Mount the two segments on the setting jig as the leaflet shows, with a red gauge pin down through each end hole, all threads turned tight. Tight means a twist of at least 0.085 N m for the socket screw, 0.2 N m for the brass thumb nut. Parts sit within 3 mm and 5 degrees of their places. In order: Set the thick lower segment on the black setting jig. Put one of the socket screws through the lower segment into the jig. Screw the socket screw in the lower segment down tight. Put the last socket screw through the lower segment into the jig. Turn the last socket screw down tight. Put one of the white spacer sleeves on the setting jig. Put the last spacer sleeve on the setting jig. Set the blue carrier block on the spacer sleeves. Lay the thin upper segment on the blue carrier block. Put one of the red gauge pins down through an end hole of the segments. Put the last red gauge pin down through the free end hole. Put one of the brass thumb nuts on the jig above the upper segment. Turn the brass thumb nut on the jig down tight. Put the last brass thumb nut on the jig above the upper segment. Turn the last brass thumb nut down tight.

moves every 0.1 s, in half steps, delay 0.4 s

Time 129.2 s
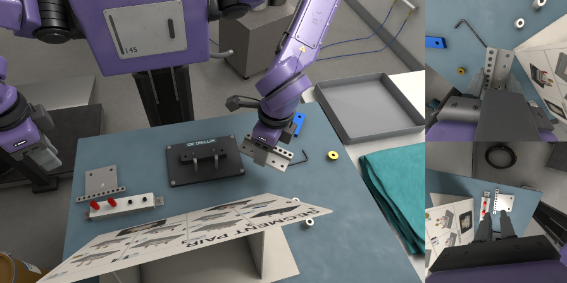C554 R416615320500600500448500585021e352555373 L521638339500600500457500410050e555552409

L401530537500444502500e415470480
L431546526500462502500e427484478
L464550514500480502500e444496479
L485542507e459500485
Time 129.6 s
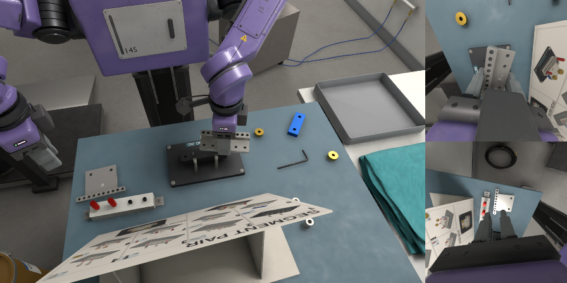C554 R416615320500600500448500585021e352555373 L497639347501600500500500400050e539542407

L496524503e478500491
L498508502e491500495
Le498500498
hold
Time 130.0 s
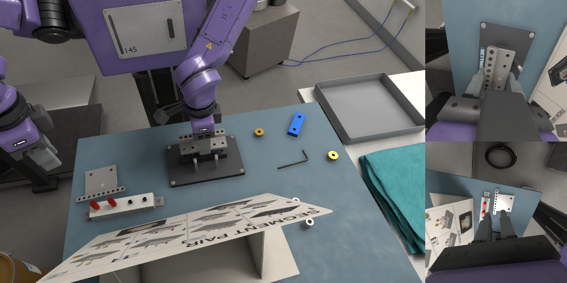C554 R416615320500600500447500585021e352555374 L488648350500600500518500402050e528540403

hold
hold
hold
L500498502
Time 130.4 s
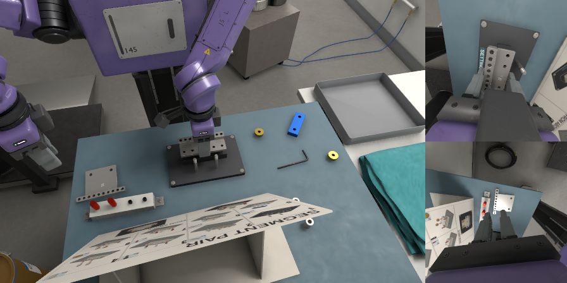C554 R416615320500600500447500585021e352555374 L488649351500600500518500402050e527540402

L500502502
L501506504
L501508504
L500508502
L500508502
L500508500
L500508500
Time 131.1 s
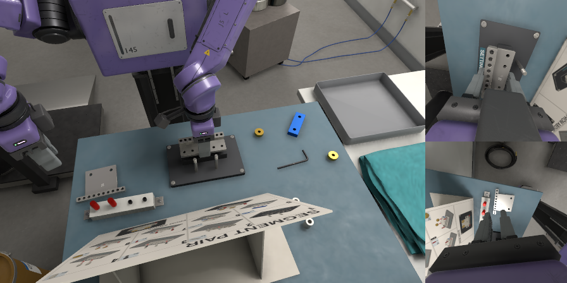C554 R416615320500600500448500585021e352555374 L488650351500600500518500402050e526540402

L500508500
L500508500
L500506500
hold
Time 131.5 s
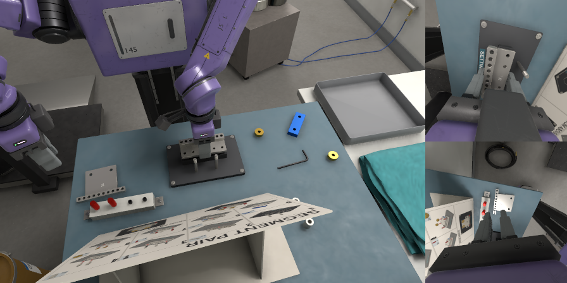C554 R416615320500600500448500585021e352555374 L489652351500600500518500402050e526541401

hold
hold
R516512499 L500504500500500500514
R536528496 L500500500
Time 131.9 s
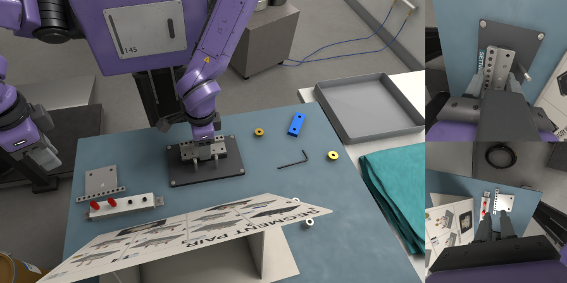C554 R416615320500600500447500585021e352555373 L489653351500600500518500402050e525541400

R566550493 L500482500
R589566489 L502456502e516488524
R608580488 L510430500e527480540
R617586486 L525416502e537480549
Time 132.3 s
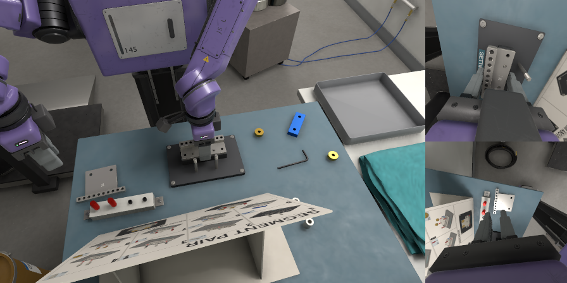C554 R418616320500600500448500585021e353555372 L488653351500600500518500402064e525541400

R617588486498500498500 L563426500500504500500e556486555
R609588488 L601444499502506500474e574498556
R590582491 L636466499502510500500e589510556
R568574493 L654478500502510500500e593520557
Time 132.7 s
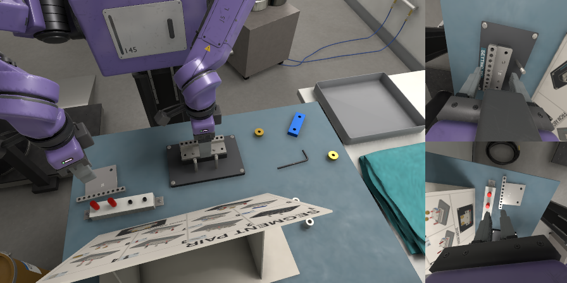C554 R437631317499600501447499585021e367556363 L491641351500600500518500402064e529538406

R540560495 L662484501500512498500e589526558
R518544497 L662486501500510498500e583532557
R504524499 L660486501500510498500e574536553
R500510500500500498500 L660486501502510498500e567538548
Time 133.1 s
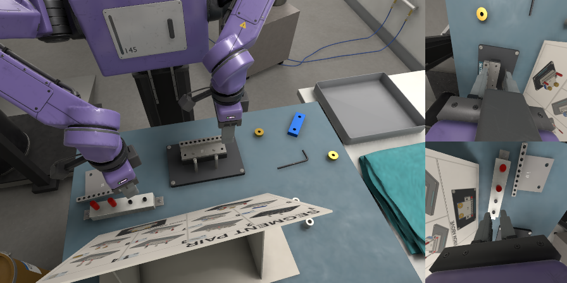C554 R451643316499600500448499585021e383562356 L510635351499600500513500401038e543539416

L657486502502510498500e558540541
R500500500 L648488501502510498500e548538534
L630490500500508498500e539534524
L608490500500506498500e529526515
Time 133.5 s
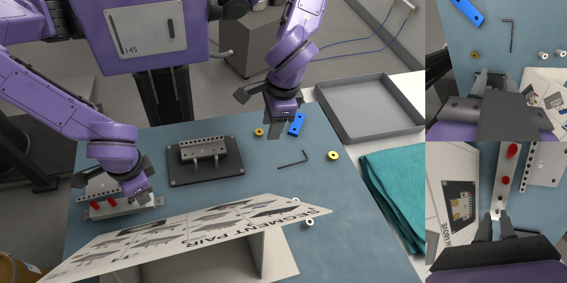C554 R453649315500600500448500585021e385565354 L538633351499600500507500400038e557545426

L577492499500504498500e518518509
L553494499e511512502
L528498499
hold
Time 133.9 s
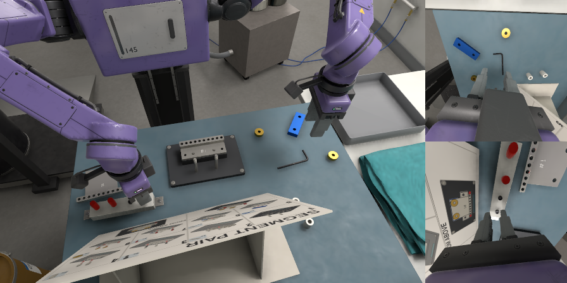C554 R454649315500600500447500585021e385565354 L563630351499600500502500400038e565551431

hold
hold
hold
hold
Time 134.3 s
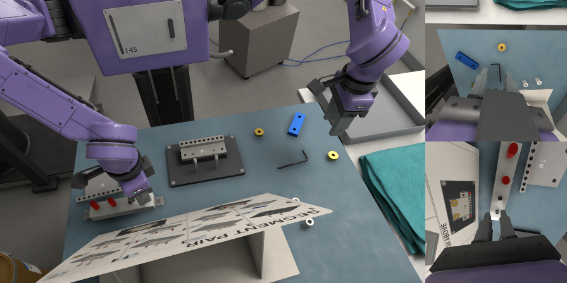C554 R453649315500600500447500585021e385565354 L568630351500600500501500400038e566553432

hold
R498506500
R498514502
R498522502
R499524504
R500522502
R500518502
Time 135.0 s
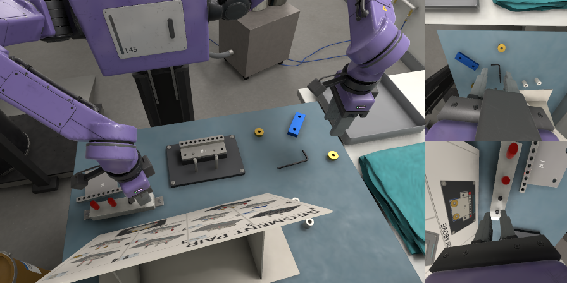C554 R453650315500600500447500585021e385565354 L568630351500600500501500400038e566553432

R500514500
hold
hold
R500502500
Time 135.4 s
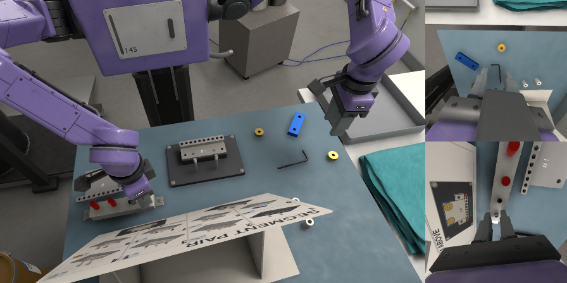C554 R453654316500600500447500585021e385566353 L568630351500600500501500400038e566553432

R500502500500500500479
hold
hold
hold
hold
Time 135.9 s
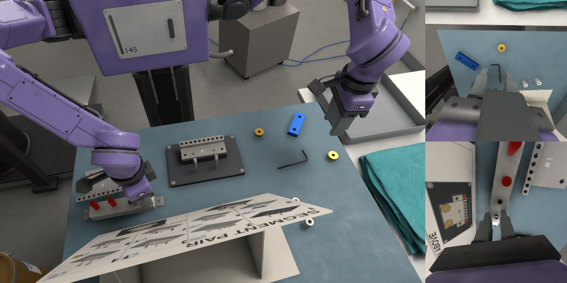C554 R453655316500600500447500585021e386567353 L568630351500600500501500400038e566553432

hold
hold
hold
R500476502e492496503
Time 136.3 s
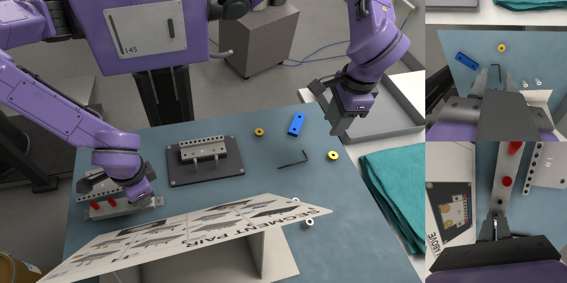C554 R453655316500600500447500585008e386567353 L568630351500600500501500400038e566553432

R500450502500494500500
R512418510500468500500
R528402522500436500500
R560410545500402500500
R588432564500378502500e540504495
R611462581500366502500e561522488
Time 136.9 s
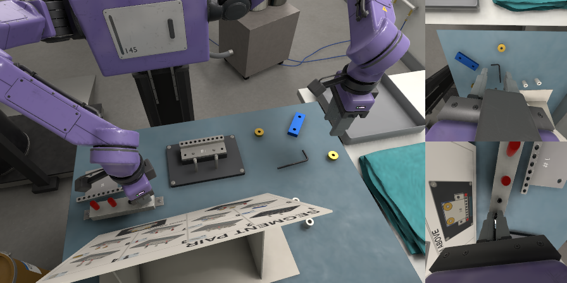C554 R453650316500600500446500584008e384565354 L568630350500600500501500400038e566553432

R620484585500362500500e577534485
R622496589500362500500e587538489
R622502589500362498500e594542494
R618506590500366498500e597548500
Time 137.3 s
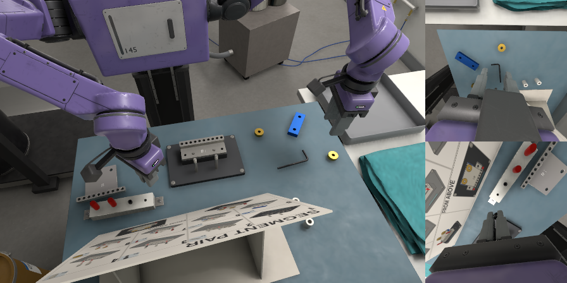C554 R467635326499600500405500530008e390564354 L568630351500600500501500400038e566553432

R611514583502372498500e594554504
R590532566502394498500e578558505
R563550546500422498500e557556503
R535554525500456498500
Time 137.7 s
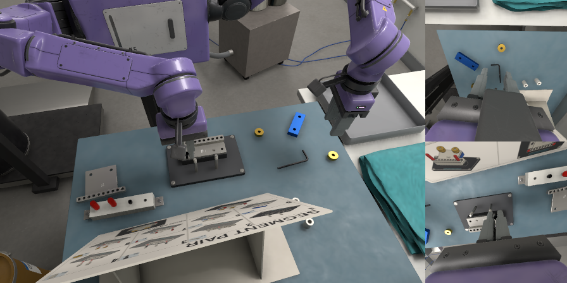C554 R488635341499600500413499450008e406571353 L568630351500600500501500400038e566553432

R514546510
R502528502
hold
R498504500500500500500
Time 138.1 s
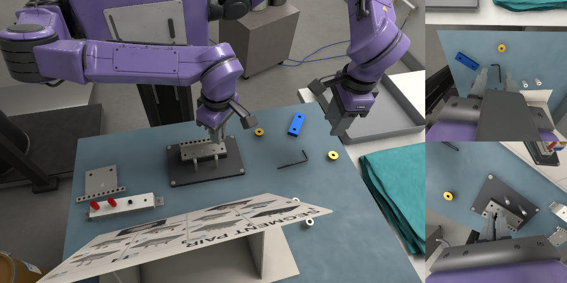C554 R501642350500600500450500413008e417580354 L568630351500600500501500400038e566553432

hold
hold
hold
hold
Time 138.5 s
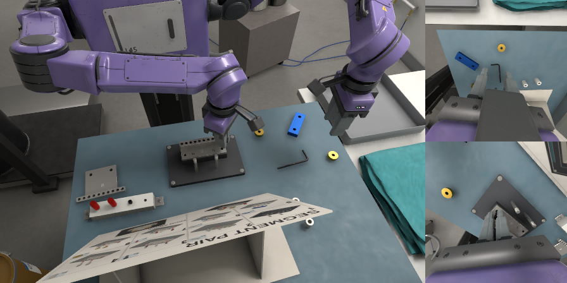C554 R501646350500600500452500412008e418582353 L568630350500600500501500400038e566553432

R500500500
R500504498
R500508498
R500512498
R500512500
R500512500
R500512500
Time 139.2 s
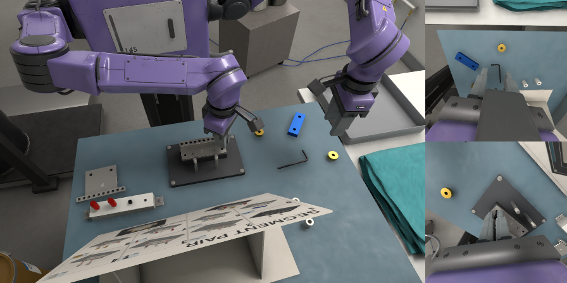C554 R501647350500600500452500412008e418583353 L568630351500600500501500400038e566553432

R500512500
R500512500
R500512500
hold
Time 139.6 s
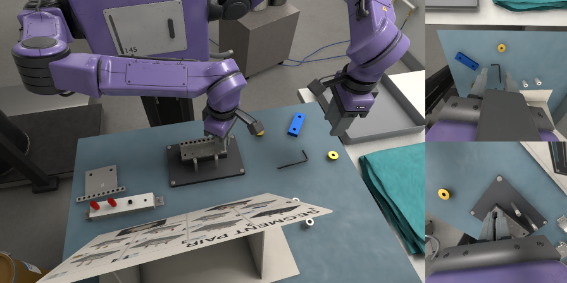C554 R501648350500600500452500412008e418584353 L568630351500600500501500400038e566553432

R500504500
hold
hold
R500500500500550500500e503486504
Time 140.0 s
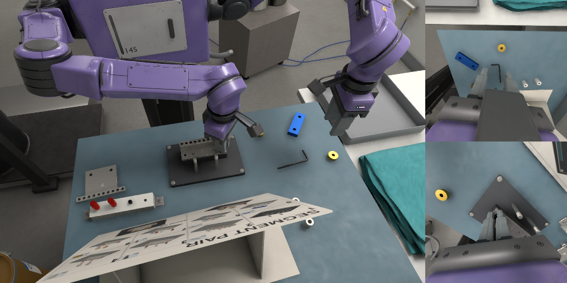C554 R501651350500600500452500412009e418585353 L568630350500600500501500400038e566553432

R500500502500600500500
R500500502500636500500e509456515
R500500502500646500500
R500500502500648502500
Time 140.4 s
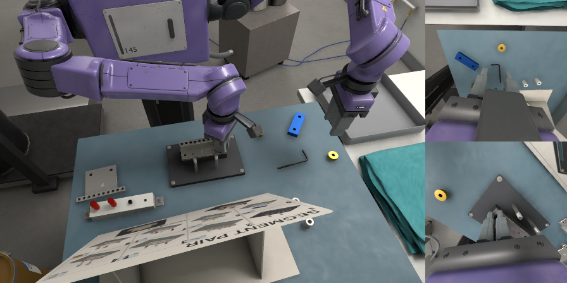C554 R501651350500600500447500415008e418584353 L568630350500600500501500400038e566553432

R500500502500650502500e516450526
R500500502500650500500
R500500502500650500500
R502500502500650500500e520456535
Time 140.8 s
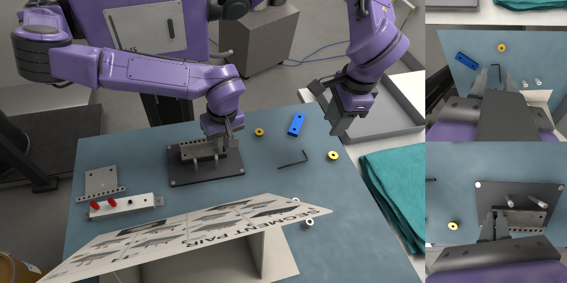C554 R501651350500600500400500494008e420576356 L568630350500600500501500400038e566553432

R502500502500650500500
R502500502500650500500
R502500502500648500500e522466537
R502500502500648500500e516478526
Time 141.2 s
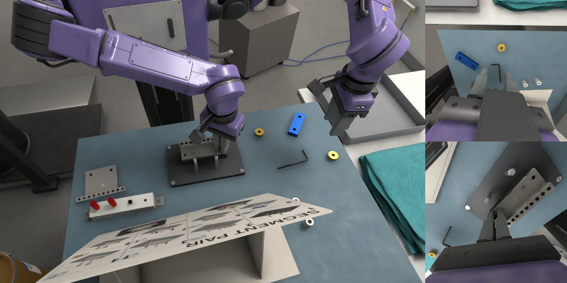C554 R501651350500600500425500566008e423567361 L568630350500600500501500400038e566553431

R502500502500650500500e508492509
R502500502500650500500e503498504
R502500502502650500500e500502498
R502500500500648498500e500500500
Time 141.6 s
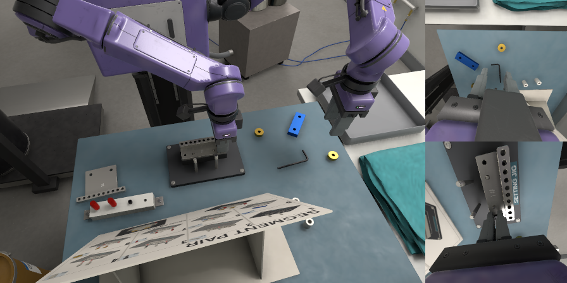C554 R501651350500600499516501599008e427561368 L568630351500600500501500400038e566553432

R502500500500648498500e500498500
R502500500500650498500e500500500
R502500500500650500500e500500500
R502500500500650500500e500500502
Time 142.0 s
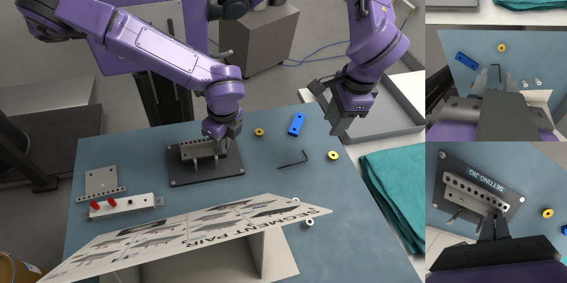C554 R501651350500600500587501549008e427561368 L568630351500600500501500400038e566553432

R502500500500650500500e503498504
R502500500500650498500e503494508
R502498500500642498500e501496504
R502498500500600498500
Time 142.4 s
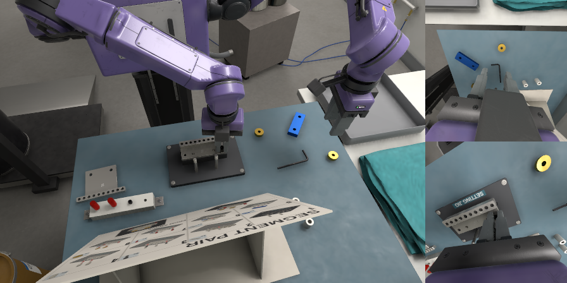C554 R501651350499600500593501463008e427561369 L568630351500600500501500400038e566553432

R500498500500544500510
R500498500500466500505e489512482
R500500502500404500500
R500500500500366500500e474540456
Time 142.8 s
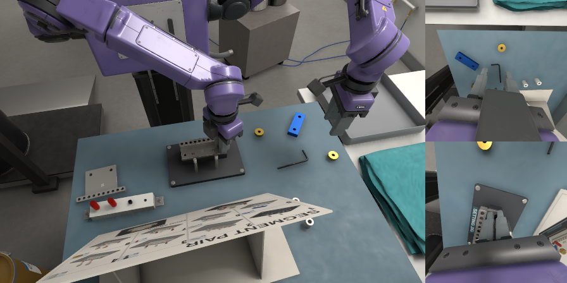C554 R501651350500600500543500410009e428560369 L568630351500600500501500400038e566553432

R498500500500354500500
R498500498500350500500e475546460
R500500500500350500500
R500500500500350500500e480550465
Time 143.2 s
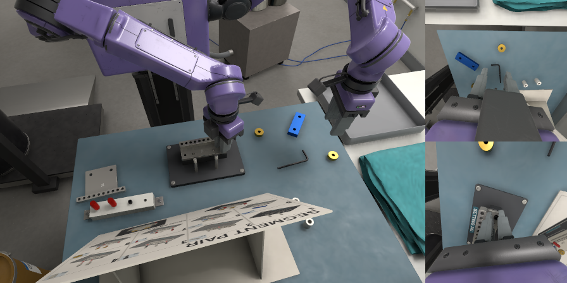C554 R502651350500600500576500435013e425563365 L568630351500600500501500400038e566553432

R500500500500352500500
R500500500500352500500e481554471
R498500500500350500500 L500500500
R498500500500350500500e488556478
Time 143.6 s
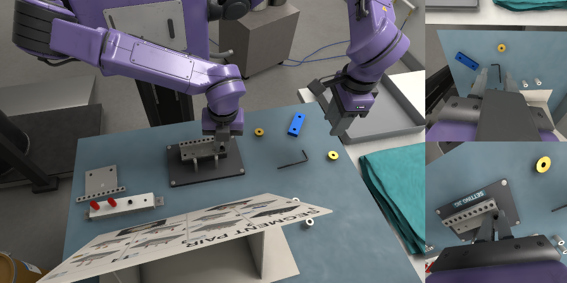C554 R501651350500600500595500530013e422571359 L568630351500600500501500400038e566553432

R500500500500350500500
R500500500500352500500e491552485
R500500498500352500500
R500500498500352500500e494550491
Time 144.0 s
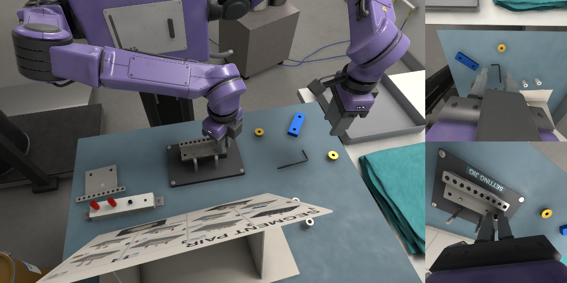C554 R501651350500600500536500593013e419580354 L568630351500600500501500400038e566553432

R500500500500350500500e495554493
R500500500500350500500
R500500500500350500500e497552496
R500500500500350498500
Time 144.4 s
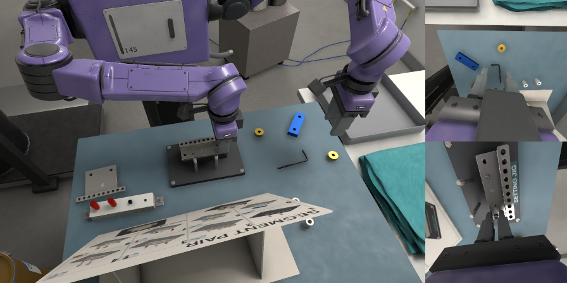C554 R501650350500600500460500592013e418589352 L568630351500600500501500400038e566553432

R500500502500350498500e498550500
R498500500498350498500
R498500500498352500500e505548505
R500500500500352500500
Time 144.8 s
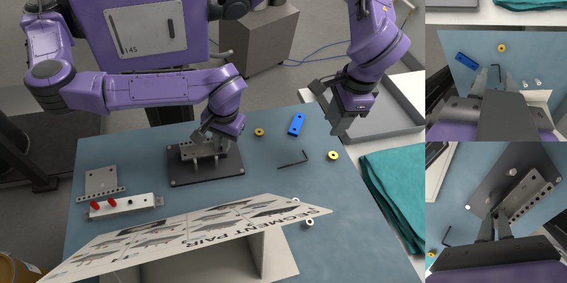C554 R501650350500600500403500526013e418598351 L568630351500600500501500400038e566553432

R500500500500360500500e508546509
R500500500500400500500
R500500500500456500487
R500500500500532500500e500490498
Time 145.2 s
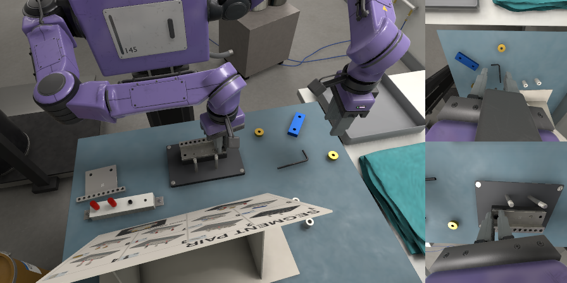C554 R501650350500600500419500441013e418605352 L568630351500600500501500400038e566553432

R500500502500594500500e495476495
R500500502500634500500
R500500502500646500500e495454493
R500500502500650500500e495454495
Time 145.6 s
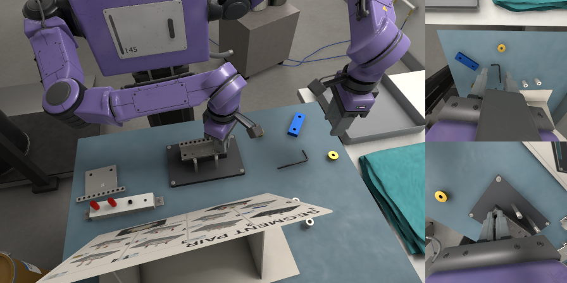C554 R501650350500600500440500420008e419609353 L568630351500600500501500400038e566553432

R500500502500650500500
R500500502500650500500e496452499
R500500502500648500500
R500500502500648500500e505454503
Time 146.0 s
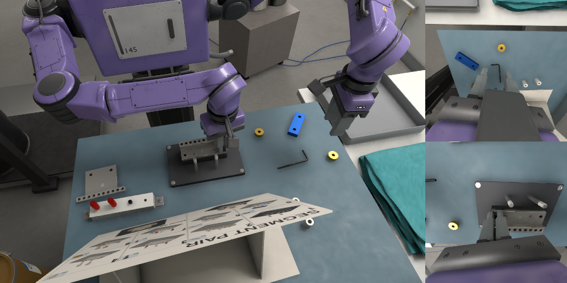C554 R501650350500600500400500494008e418601352 L568630350500600500501500400038e566553432

R502500502500650500500
R502500502502650500500e505456507
R502500502502650500500
R502500502500650500500e506456511
